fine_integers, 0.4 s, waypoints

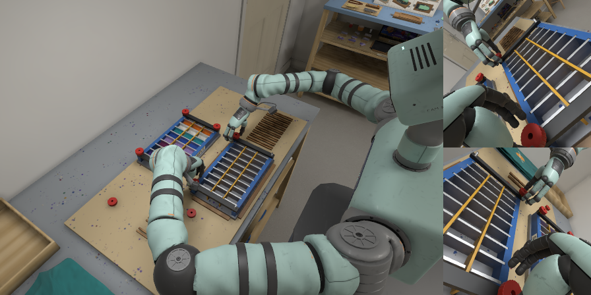R 506 -112 77, 1 -1 -100, 33 94 0, 37, tips 9 12 105, 20 61 105, 5 62 105. L 516 120 76, 0 0 -100, -9 100 0, 38, tips 16 -11 105, 20 -61 105, 5 -61 105. Base. Camera 196 530 784, 34 -59 -73, -84 -54 5
50555,-11184,7666,5323,30883,-72,3721,944,1153,10474,2027,6102,10495,503,6167,10500,51623,12047,7572,-1357,31386,29,3782,1624,-1079,10487,2041,-6115,10515,529,-6129,10509,0,0,0

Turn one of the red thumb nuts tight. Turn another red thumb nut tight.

48462,-13478,7666,5314,30936,-7,2975,1421,1877,10383,2000,6090,10495,495,6104,10507,53008,15075,7572,-1650,31421,105,2983,1125,-1815,10393,2041,-6086,10488,540,-6141,10489,13,44,-1
